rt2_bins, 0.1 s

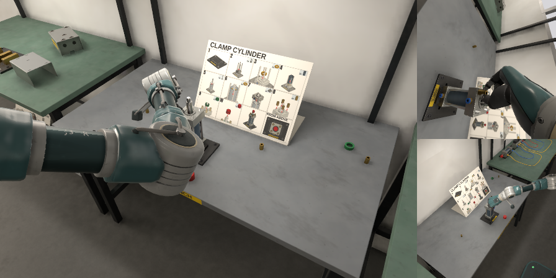R 662 -64 191, 46 -23 -86, 44 90 0, 0, tips 14 35 124, 16 56 125, 6 45 63, -10 43 55, -22 42 50. Base. Camera 56 -583 771, 61 42 -67, 52 -85 -6

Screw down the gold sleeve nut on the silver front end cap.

0 129 127 128 128 128 110 255 128 128 128 128 128 128 128 128 128 128 128 128 128 128 128 128 128 128
